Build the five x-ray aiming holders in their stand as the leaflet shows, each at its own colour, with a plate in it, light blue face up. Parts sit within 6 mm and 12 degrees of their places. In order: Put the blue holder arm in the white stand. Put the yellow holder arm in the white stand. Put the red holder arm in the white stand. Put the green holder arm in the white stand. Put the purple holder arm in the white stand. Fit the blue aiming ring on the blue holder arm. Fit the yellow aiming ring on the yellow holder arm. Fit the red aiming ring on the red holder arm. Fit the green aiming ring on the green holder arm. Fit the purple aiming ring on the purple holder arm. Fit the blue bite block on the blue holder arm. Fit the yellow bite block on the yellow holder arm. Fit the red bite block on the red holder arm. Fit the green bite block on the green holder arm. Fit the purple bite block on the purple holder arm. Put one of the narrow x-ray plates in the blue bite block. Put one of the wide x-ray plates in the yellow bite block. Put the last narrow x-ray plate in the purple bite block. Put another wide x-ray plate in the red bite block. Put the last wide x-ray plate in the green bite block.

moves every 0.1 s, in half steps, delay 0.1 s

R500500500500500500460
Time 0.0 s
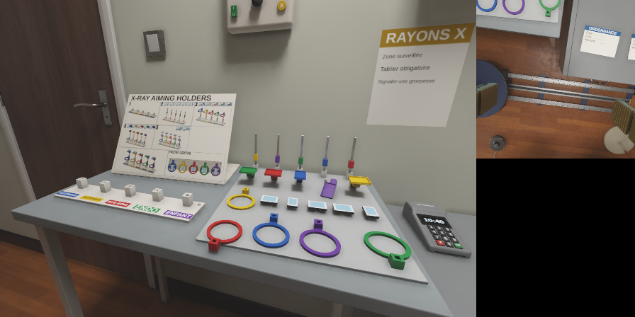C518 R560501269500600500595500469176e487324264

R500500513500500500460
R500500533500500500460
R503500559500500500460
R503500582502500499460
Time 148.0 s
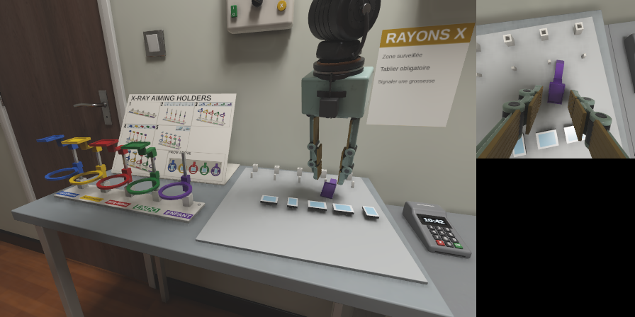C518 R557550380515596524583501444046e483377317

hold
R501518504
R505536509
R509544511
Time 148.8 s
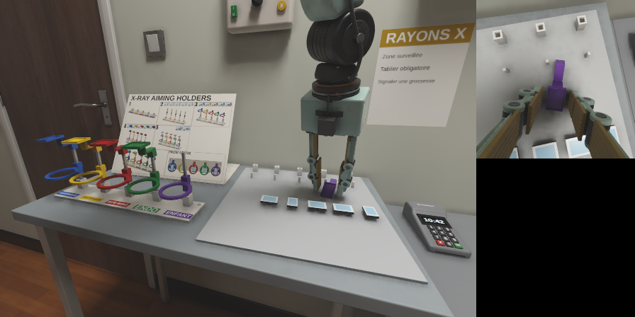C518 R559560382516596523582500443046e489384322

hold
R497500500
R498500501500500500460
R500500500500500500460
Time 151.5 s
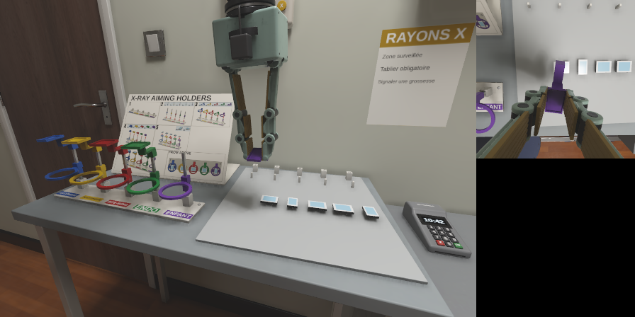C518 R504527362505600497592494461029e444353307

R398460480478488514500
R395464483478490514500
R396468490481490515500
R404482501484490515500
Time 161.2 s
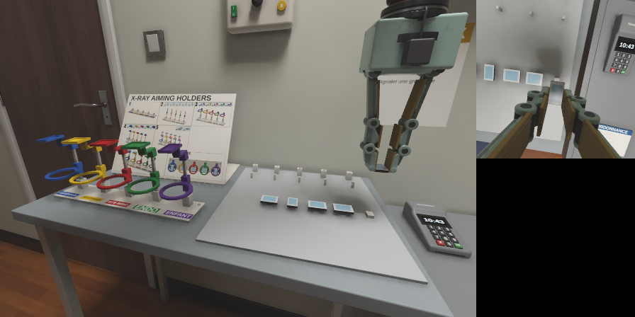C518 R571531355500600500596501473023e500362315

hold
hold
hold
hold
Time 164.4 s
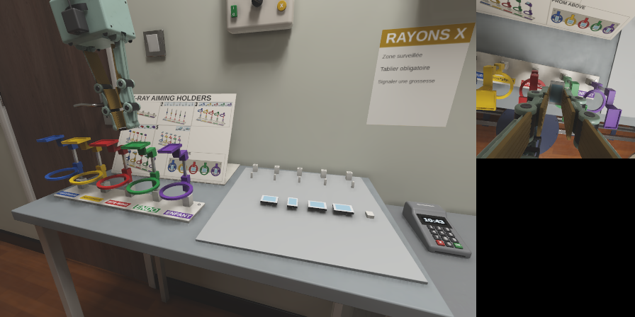C518 R427515379514599497596485477023e405325329

R389498517498498504500
R391502519498500504500
R389506517498500504500
R397510517498500504500
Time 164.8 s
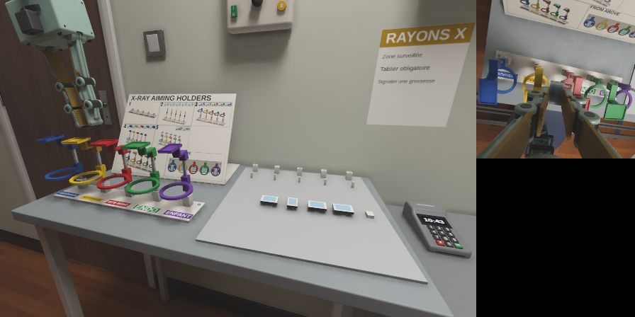C518 R400514383517599496596483478023e390327332

R408510516498500504500
R426512512
R442512510
R459508509
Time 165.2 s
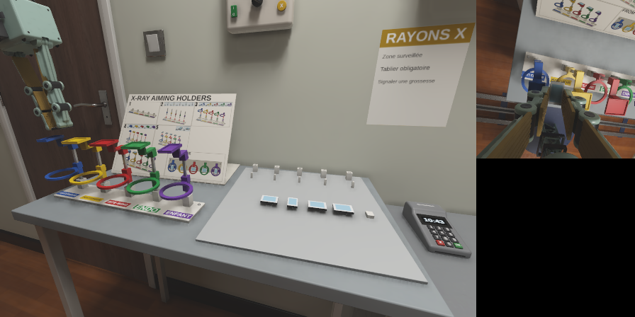C518 R384516385517598495596482478023e380329335

R476504506
R490504503
hold
R501500502500500500500
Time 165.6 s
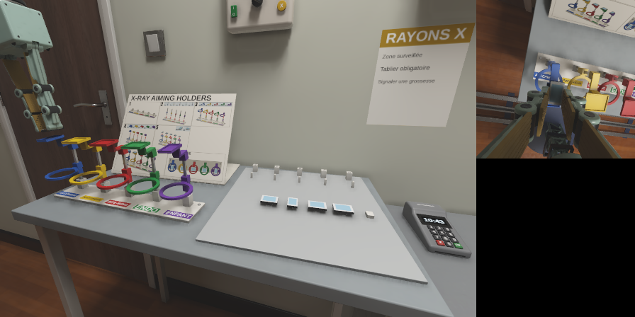C518 R380517386515599495596484478023e379330336

hold
hold
R498506491500498500500
R498510484
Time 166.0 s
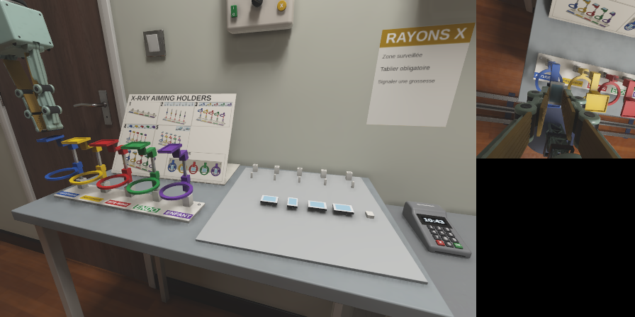C518 R380518386515599495596484479023e379330336

R496510485
R497508490
R499508496
R502510499
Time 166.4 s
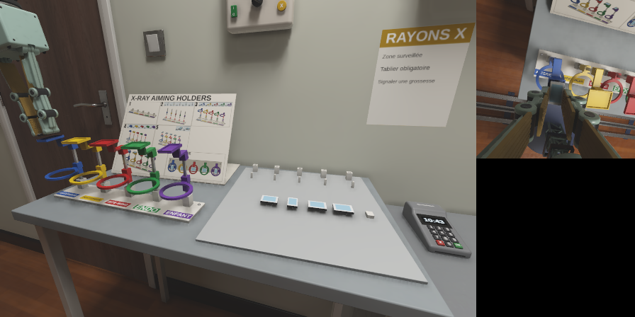C518 R379520383516599496596484479023e378330337

R500506500
R498502501
R498500501505500504500
R501502502509500508500
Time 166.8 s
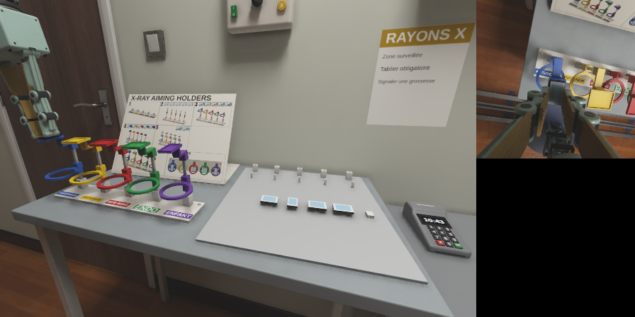C518 R379521383515599496597484479023e378331337

R503502498510498513500
R503502498511498514514
R503502498507500509500
hold
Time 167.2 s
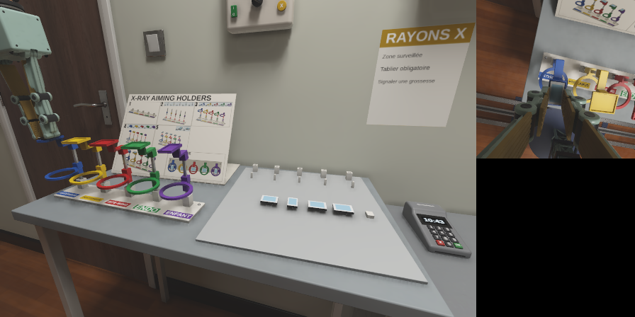C518 R380521383507600503598494479024e382329334

hold
R500500500500500500500
hold
hold
R509480498
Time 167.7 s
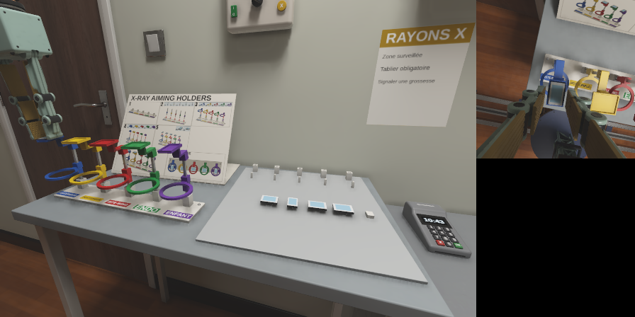C518 R380521383506600504598495479037e382328334

R523462497500500500515
R551448494
R575446495
R595454492498502501500
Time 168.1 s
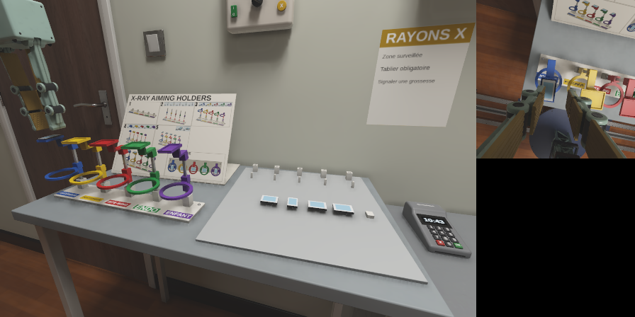C518 R387513382506600505598495479050e390322323

R604468490
R609482491497502500500
R611488490
R612494491498502497500
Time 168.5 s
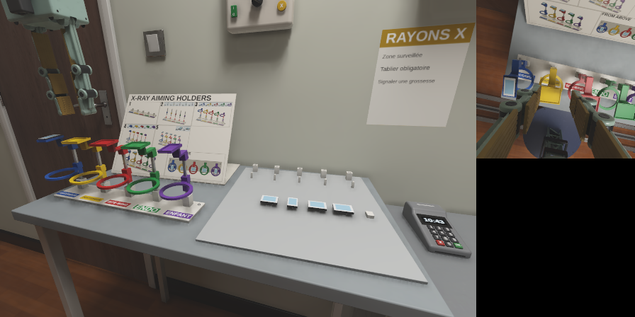C518 R413506380502600504598499478052e404320317

R611498490
R613500489498502494500
R614502490498502494500
R614510490
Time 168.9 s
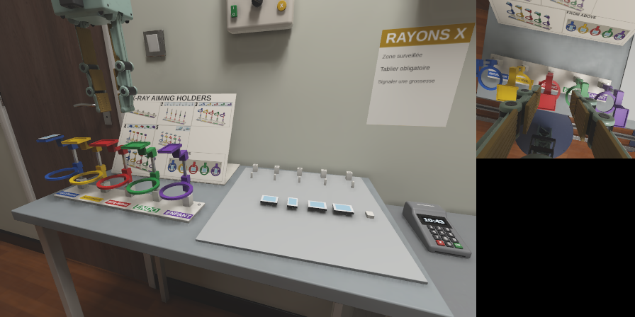C518 R438505378501600503597500477052e417321316

R611518490498502497500
R609526491
R608532489498502494500
R604542490498502494500
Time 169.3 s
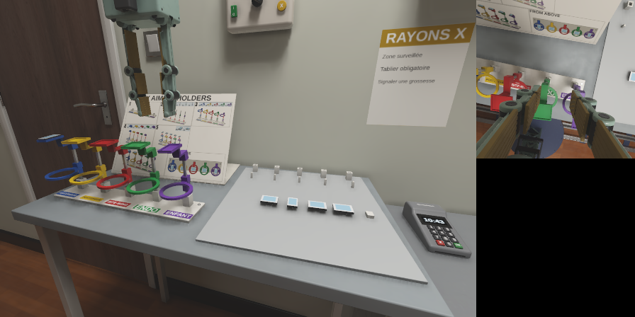C518 R459509376499600503597501476052e432325320

R601550490
R597560491498502494500
R592566492
R591570493499502496500
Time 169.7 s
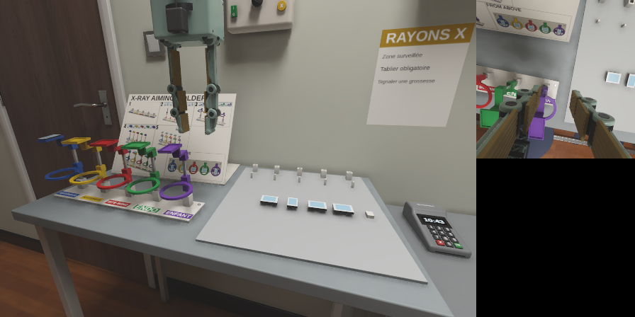C518 R480521374499600502597501475052e450334327

R587572491
R585574492499502496500
R584574493
R581570493
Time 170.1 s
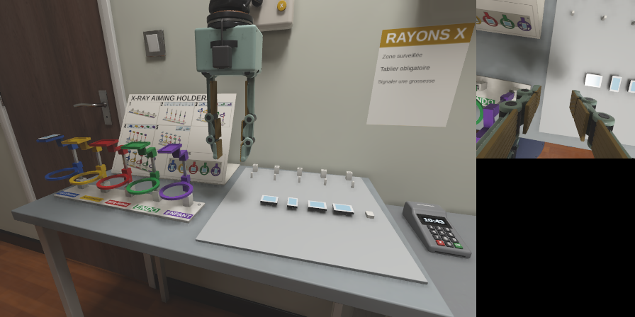C518 R501538372498600501596502474052e469347334

R572564492499500496500
R559552495
R548542496
R530528497
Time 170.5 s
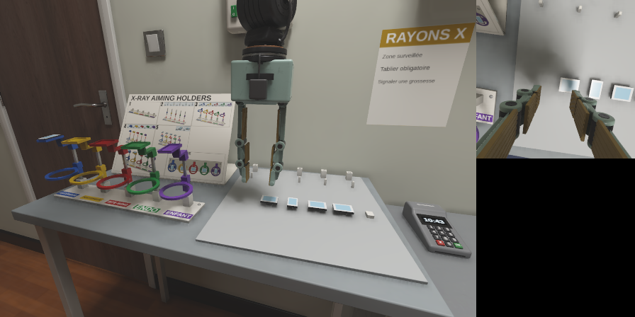C518 R514549370498600500596502474052e481358337

R519518498
R507508499500502497500
R503504500
hold
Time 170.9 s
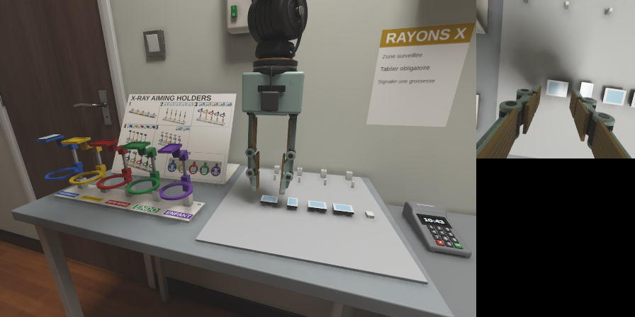C518 R517552370499600500596501473052e483360338

hold
R500512500
R500524500
R501530502
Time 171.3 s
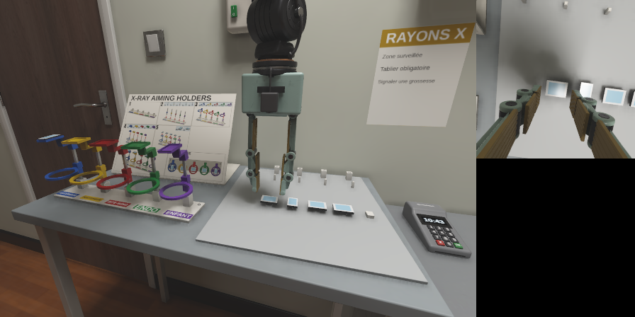C518 R518555370499600500596501473052e485362339

R500526500
R500520500
R500512500
R500504500
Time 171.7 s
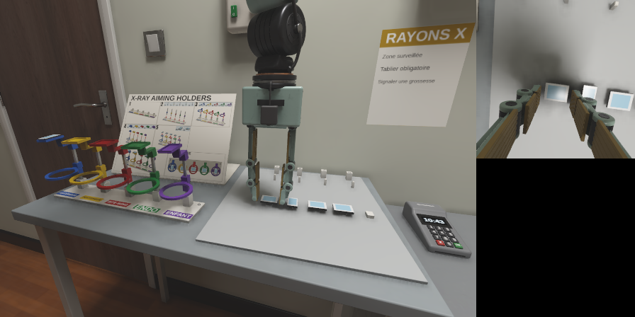C518 R518559370499600500596501473052e487365341

hold
hold
R500500500500500500460
R500500500500500500460
R500500500500500500460
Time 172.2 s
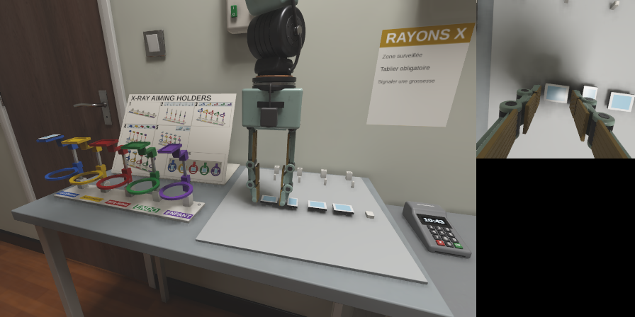C518 R518560370500600500596500473044e487365341

R500500500500500500460
R500500500500500500490
R500500500500500500490
R500500500500500500490
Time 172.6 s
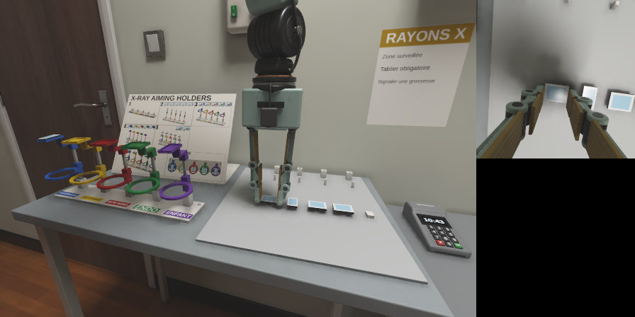C518 R518560370500600500596500473040e487365341

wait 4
R497482500
R490462500
R476440501
R462428504
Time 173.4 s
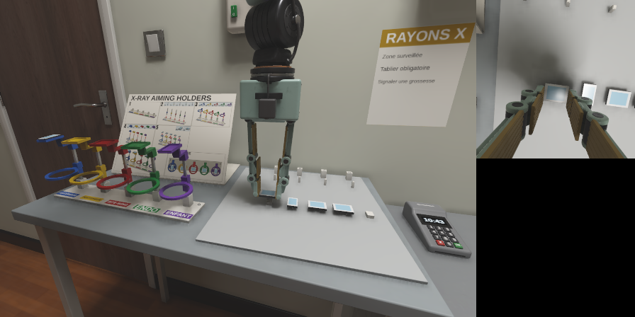C518 R515552370500600501596500473040e482359338

R450416504497498500500
R442414504497498500500
R435418507
R426424506497498502500
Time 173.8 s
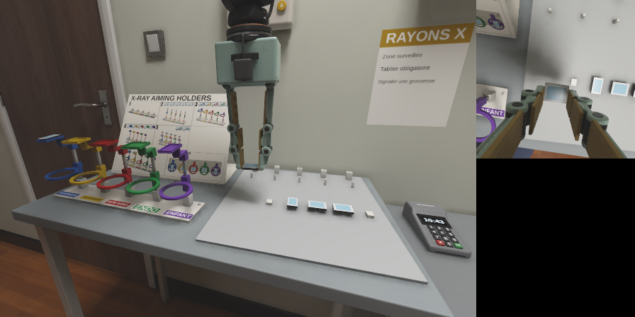C518 R502533371502600500596498474040e465344332

R419434507496498501500
R411444506
R405454508498498501500
R401464509498498501500
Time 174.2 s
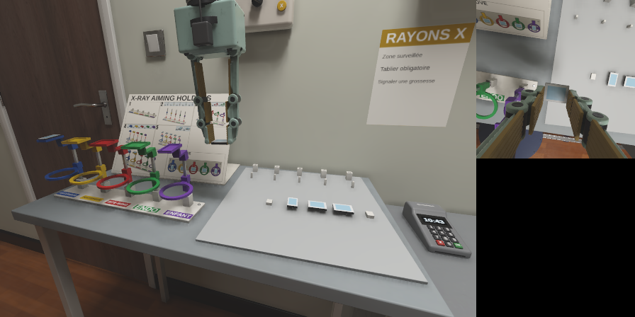C518 R483520373505600499597495475040e446333327

R396474507496498501500
R396484507
R395490508497498502500
R393492509
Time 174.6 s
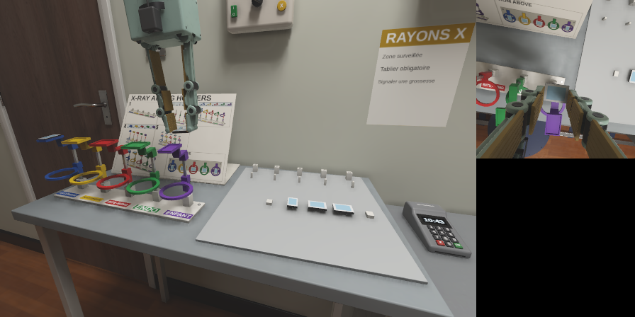C518 R458516375508600497597492477040e430328327

R392492508498498501500
R394492507
R392494508498498504500
R392496508498498504500
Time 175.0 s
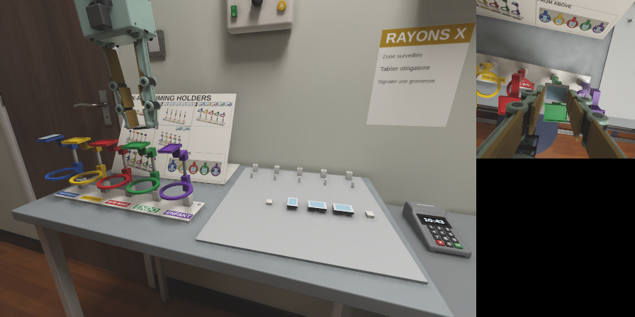C518 R434514377510599496597489478040e415325327

R392500508497500502500
R394504507
R402508508498498504500
R414512506
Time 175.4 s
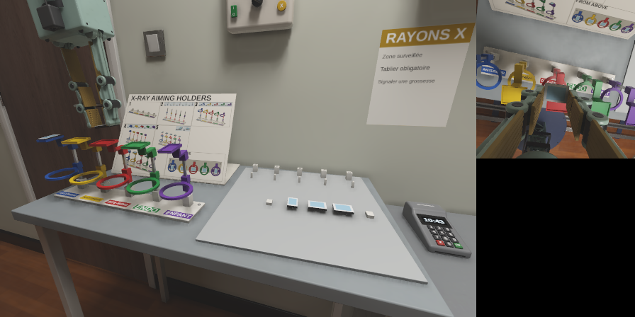C518 R415514379512599495597487479040e401325329

R430514504
R447514503499500506500
R464510503
R477508503
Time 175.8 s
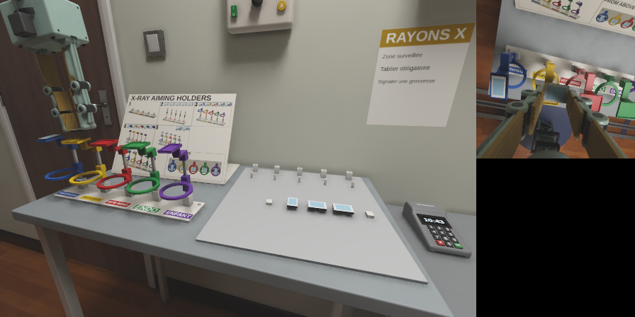C518 R402516380511599495597488479040e394326332

R490506500500500503500
hold
R500500500
hold
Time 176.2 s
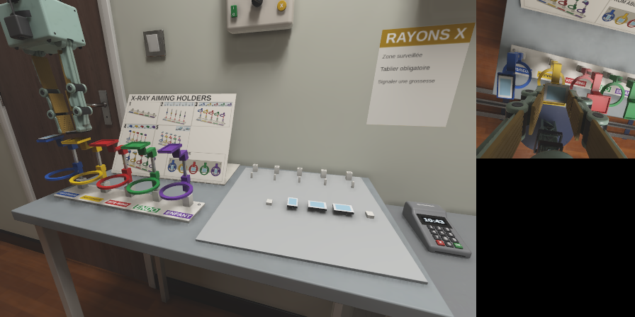C518 R401517380510599495597489479040e394327332

hold
R499504493
R497508487499502498500
R496510485
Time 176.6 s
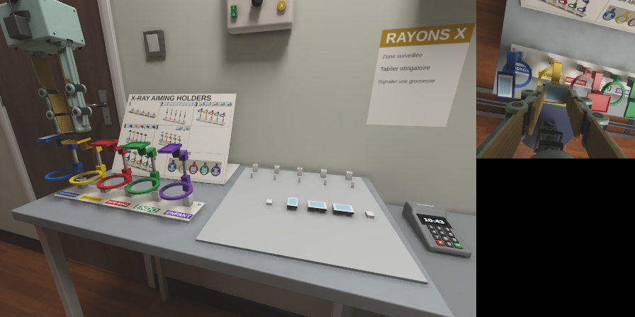C518 R401518378510599495597489479040e394327333

R497510490
R499510493
R500510497
R500506500
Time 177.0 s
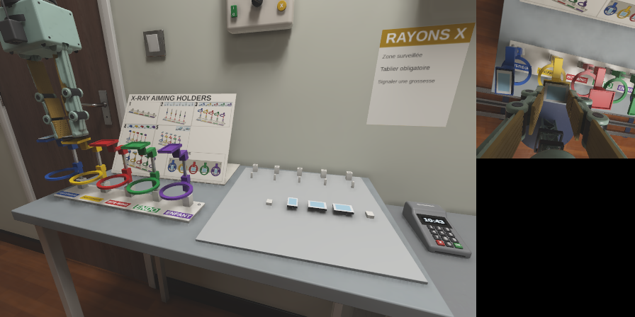C518 R400520377511599494597488478040e393328334

R500502503
R498502501504500502500
R500502500510498503500
R502502499515498506500
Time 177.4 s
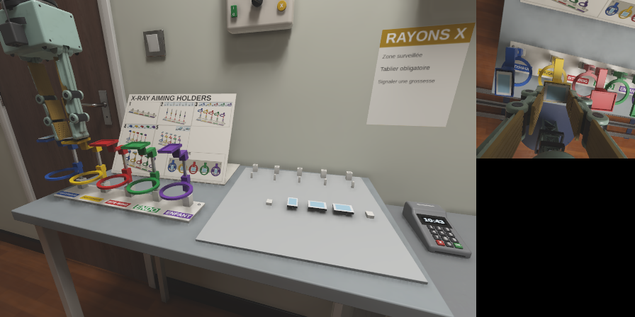C518 R400521377509600499597491479040e394328334

R500502497513500507514
R500502497509500505500
hold
R502500499
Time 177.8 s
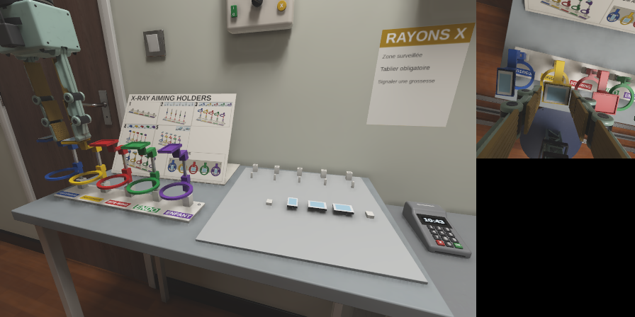C518 R400521376506600505598495478054e396326331

hold
hold
hold
R510482500
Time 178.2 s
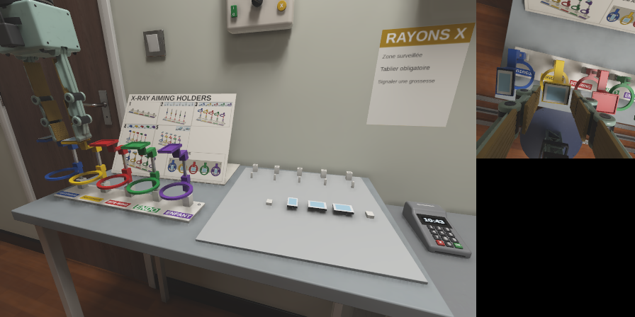C518 R401521376506600504598495478054e396326331

R524462499500500500481
R552450495498500501500
R578452496
R598466492498502501500
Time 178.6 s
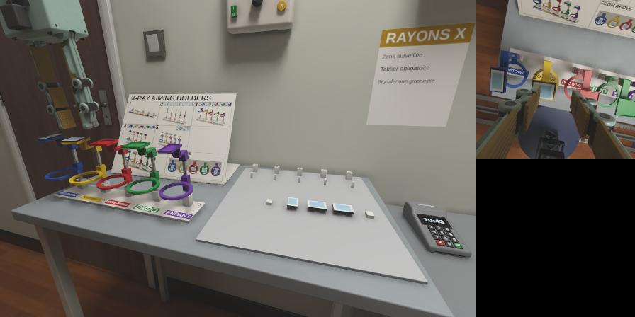C518 R411512376504600504598497479042e402321321

R608482492
R612498494498502497500
R612506491498502497500
R614512490498502497500
